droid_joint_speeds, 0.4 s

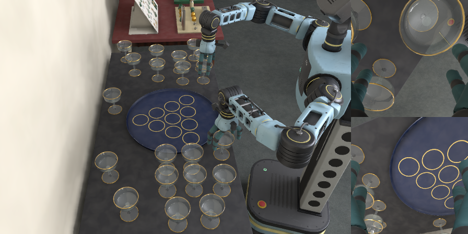R joints 98 22 -87 77 96 -98 -34, 526 -78 240, 0 0 -100, 0 100 0, 112, tips 19 -66 131, 19 66 131, -19 66 131, -19 -66 131. L joints 112 74 -115 127 92 -83 97, 379 276 147, 0 0 -100, -71 -71 -1, 99, tips 19 57 131, 19 -58 131, -19 -58 131, -19 58 131. Torso joints 609. Base. Camera 327 1150 1080, 20 -70 -69, -96 -27 -1

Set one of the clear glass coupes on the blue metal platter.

[0.00, 0.00, 0.00, 0.01, 0.00, 0.00, 0.01, 0.00, 0.000, 0.000, 0.000, 0.000, 0.000, 0.000, 0.000, 0.000, 0.000, 0.000, 0.000, 0.000, -0.17, -0.29, -0.02, -0.04, -0.10, 0.19, 0.24, 0.12, 0.000, 0.000, 0.000, 0.000, 0.000, 0.000, 0.000, 0.000, 0.000, 0.000, 0.000, 0.000, 0.000, 0.000, 0.000, 0.000]
